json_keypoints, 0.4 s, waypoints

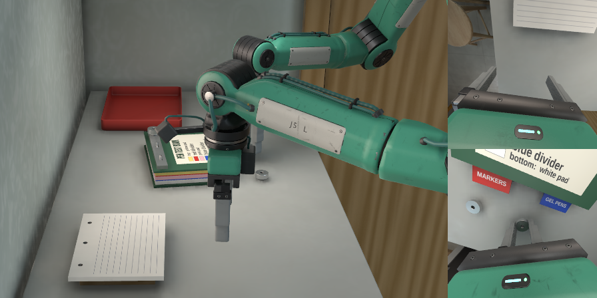R 500 -141 33, -1 0 -100, 68 -73 -1, 26. L 541 357 121, 0 0 -100, 0 -100 0, 110. Base. Camera 509 1388 668, 3 -92 -39, -100 -4 3
{"right": {"points": [500.8, -141.2, 152.9, 483.9, -124.4, 33.1, 515.3, -158.4, 32.8]}, "left": {"points": [541.0, 357.6, 241.4, 540.7, 292.3, 121.5, 540.6, 422.3, 121.3]}, "base": [0.0, 0.0, 0.000]}

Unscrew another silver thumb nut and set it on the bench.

{"right": {"points": [499.8, -141.3, 136.9, 486.0, -126.5, 16.9, 513.2, -156.4, 16.9]}, "left": {"points": [540.3, 357.3, 241.7, 540.2, 292.1, 121.8, 540.1, 422.1, 121.7]}, "base": [-0.1, 0.0, 0.000]}
